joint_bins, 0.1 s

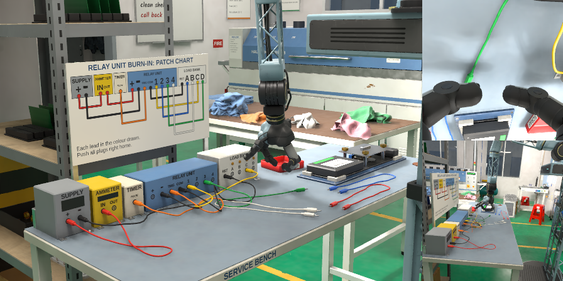R joints 3 71 -8 105 46 -11 -56, 661 -176 95, 17 -28 -94, 98 10 15, 22, tips 0 -24 158, 30 122 159, 0 22 160, -30 124 158. Torso joints 847. Base. Camera -629 1091 571, 78 -59 -21, -61 -79 -1

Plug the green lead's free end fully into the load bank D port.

122 136 114 122 142 143 139 37 128 128 128 128 128 128 128 128 128 128 128 128 128 128 128 128
